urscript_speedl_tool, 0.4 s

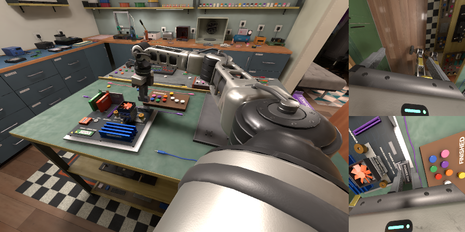R -151 333 549, -13 99 4, 35 1 94, 21. L -500 119 -204, 0 100 0, 57 0 82, 110. Base. Head -55 40. Camera 437, 0 64 77, 100 0 0

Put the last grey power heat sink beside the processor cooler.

speedl(in_tool([0.136, -0.066, 0.069, 0.04, -0.01, -0.32]), a=5) # right
rq_move(255) # right
speedl(in_tool([0.000, 0.000, 0.000, 0.00, 0.00, 0.00]), a=5) # left
rq_move(0) # left
set_base([0.000, 0.000, 0.000])
set_head([0.00, 0.00])
